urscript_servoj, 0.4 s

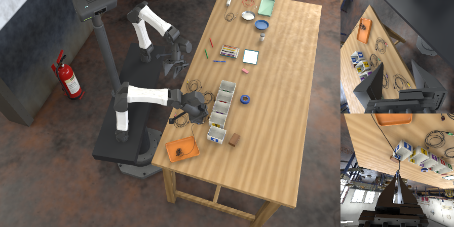R joints 9 8 90 42 88 -6, 488 -232 210, 63 13 -77, -25 97 -5, 6. L joints 23 -10 123 49 60 77, 267 80 167, 5 -56 -82, -75 52 -40, 75. Camera 541 -1050 1580, -13 52 -84, 98 18 -4
servoj([0.1568, 0.1469, 1.5694, 0.7276, 1.5433, -0.1028]) # right
rq_move(233) # right
servoj([0.3981, -0.1711, 2.1397, 0.8639, 1.0464, 1.3478]) # left
rq_move(0) # left

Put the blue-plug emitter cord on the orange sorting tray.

servoj([0.0230, -0.1075, 1.9060, 0.7193, 1.4720, -0.2428]) # right
rq_move(250) # right
